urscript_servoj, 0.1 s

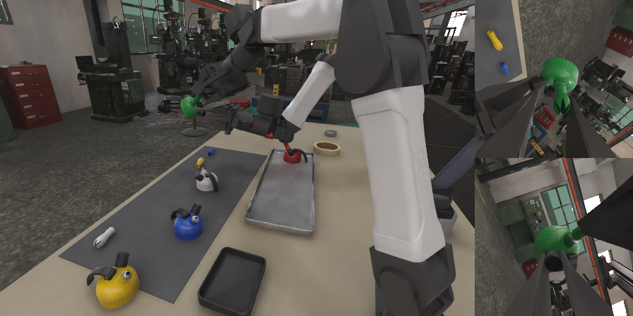R joints 32 40 110 -73 104 92, 578 21 183, 93 29 22, -18 -15 97, 18. L joints 34 24 68 36 99 -71, 557 50 236, 73 -30 -61, 63 -4 78, 36. Camera 178 583 363, 41 -81 -43, -89 -46 1
servoj([0.5537, 0.6965, 1.9113, -1.2655, 1.8202, 1.5988]) # right
rq_move(195) # right
servoj([0.5891, 0.4237, 1.1923, 0.6223, 1.7298, -1.2459]) # left
rq_move(132) # left

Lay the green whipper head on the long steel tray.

rq_move(229) # right
servoj([0.5827, 0.4690, 1.0582, 0.6883, 1.7065, -0.8861]) # left
